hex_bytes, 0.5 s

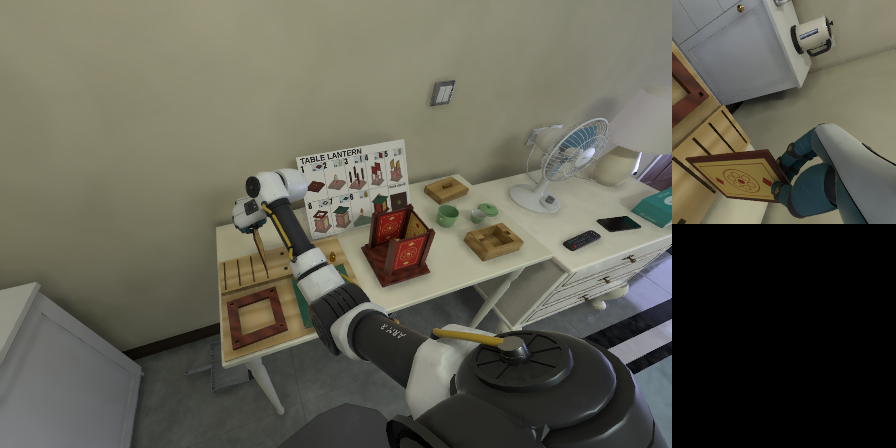R -236 545 555, -17 87 47, -94 0 -33, 0, tips 15 39 124, 23 53 125, 6 53 125, -9 41 58, -20 38 54. Base. Head -34 43. Camera 752, 0 69 72, 100 0 0

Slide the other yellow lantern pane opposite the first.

83F8267868087E77FBFED8008008008008008008008008008008008008008008004EDA20800800800
